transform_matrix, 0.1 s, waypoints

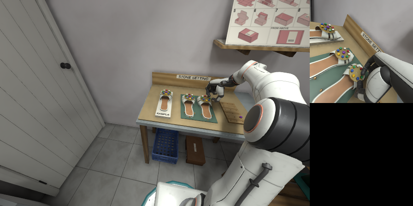R 684 -123 910, 0 0 -100, 93 38 0, 9, tips 25 44 155, 25 88 157, 9 60 98, -14 60 87, -31 58 79. Base. Camera 26 171 1364, 76 14 -64, 18 -98 0
matrix: -0.375 0.927 0.000 0.684 0.927 0.375 0.000 -0.123 0.000 0.000 -1.000 0.910; gripper: 0.009; thumb: 0.025 0.044 0.155; index: 0.025 0.088 0.157; middle: 0.009 0.060 0.098; ring: -0.014 0.060 0.087; little: -0.031 0.058 0.079
base: 0.000 0.000 0.000

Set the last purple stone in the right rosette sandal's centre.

matrix: -0.196 0.981 0.001 0.666 0.981 0.196 0.002 -0.162 0.001 0.001 -1.000 0.922; gripper: 0.010; thumb: 0.024 0.044 0.154; index: 0.025 0.089 0.157; middle: 0.008 0.062 0.105; ring: -0.014 0.058 0.093; little: -0.030 0.056 0.084
